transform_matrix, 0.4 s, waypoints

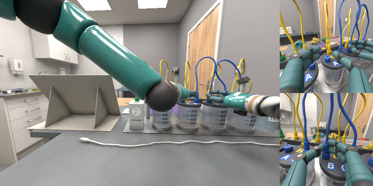R 691 -193 172, 93 35 2, 35 -93 11, 6, tips 0 -12 144, 12 11 146, -12 12 146. L 637 -51 192, 94 -33 -6, -33 -94 -8, 32, tips 0 25 145, 12 -24 147, -12 -24 147. Base. Camera 195 23 243, 96 24 -14, 24 -97 0
right matrix: -0.057 0.350 0.935 0.691 0.091 -0.931 0.354 -0.193 0.994 0.105 0.022 0.172; gripper: 0.006; thumb: 0.000 -0.012 0.144; index: 0.012 0.011 0.146; middle: -0.012 0.012 0.146
left matrix: 0.026 -0.334 0.942 0.637 -0.098 -0.939 -0.330 -0.051 0.995 -0.083 -0.057 0.192; gripper: 0.032; thumb: 0.000 0.025 0.145; index: 0.012 -0.024 0.147; middle: -0.012 -0.024 0.147
base: 0.000 0.000 0.000

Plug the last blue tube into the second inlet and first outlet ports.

right matrix: -0.037 0.355 0.934 0.691 0.099 -0.929 0.357 -0.194 0.994 0.106 -0.001 0.170; gripper: 0.000; thumb: 0.000 0.020 0.124; index: 0.012 -0.016 0.131; middle: -0.012 -0.016 0.131
left matrix: 0.017 -0.333 0.943 0.639 -0.092 -0.939 -0.331 -0.051 0.996 -0.082 -0.047 0.195; thumb: 0.000 0.025 0.146; index: 0.012 -0.023 0.147
